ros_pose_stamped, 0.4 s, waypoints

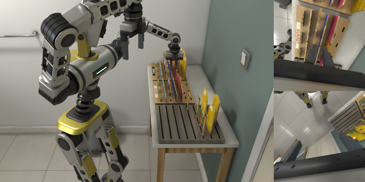R 279 1 558, 0 0 -100, 0 100 0, 110. L 226 626 185, 0 0 -100, 88 48 0, 19. Base. Camera 711 -758 927, -41 74 -54, 88 48 -1
right_pose: {position: {x: 0.2790, y: 0.0008, z: 0.5580}, orientation: {x: 0.000, y: -1.000, z: 0.000, w: 0.000}}
right_gripper: {position: 0.1100}
left_pose: {position: {x: 0.2264, y: 0.6258, z: 0.1852}, orientation: {x: -0.511, y: -0.859, z: -0.001, w: 0.001}}
left_gripper: {position: 0.0188}
base: {forward: 0.0000, left: 0.0000, turn_left: 0.000}

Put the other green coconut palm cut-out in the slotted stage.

left_pose: {position: {x: 0.3302, y: 0.5177, z: 0.1913}, orientation: {x: -0.511, y: -0.859, z: 0.000, w: 0.000}}
left_gripper: {position: 0.0193}
